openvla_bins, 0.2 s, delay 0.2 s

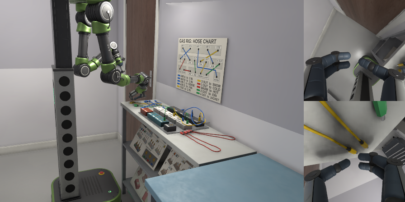R -154 -14 1914, -61 68 42, -64 -11 -76, 16, tips 0 -17 129, 12 16 131, -12 16 130. L -290 -235 2033, -8 83 56, 78 40 -48, 17, tips 0 17 129, 12 -16 131, -12 -16 131. Base. Camera 1334, 3 -97 -24

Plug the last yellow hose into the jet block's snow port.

128 132 128 128 126 128 34 128 128 128 128 128 128 128 128 128 128 128 128 128 128 128 34 128 128 128 128 128 128 128 128 128 128 128 128
